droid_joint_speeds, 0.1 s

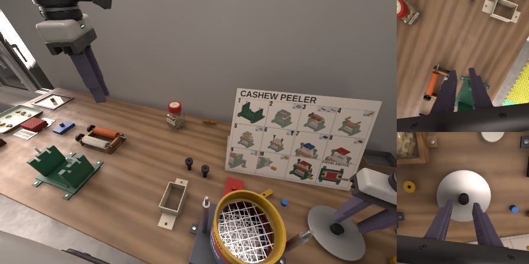R joints 114 64 -124 117 -87 75 63, 394 -304 78, 0 -1 -100, 22 98 -1, 40. L joints 127 63 -103 93 108 -109 -31, 430 381 303, 0 0 -100, -88 -48 0, 25. Torso joints 341. Base. Head 17 43. Camera 149 24 516, 70 22 -68, 30 -96 0

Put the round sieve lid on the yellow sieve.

[-0.16, -0.05, -0.04, -0.04, -0.12, -0.15, 0.04, 0.69, 0.00, -0.01, 0.00, -0.01, 0.00, 0.00, 0.00, 0.81, -0.001, 0.000, 0.000, 0.00, 0.00, 0.00]
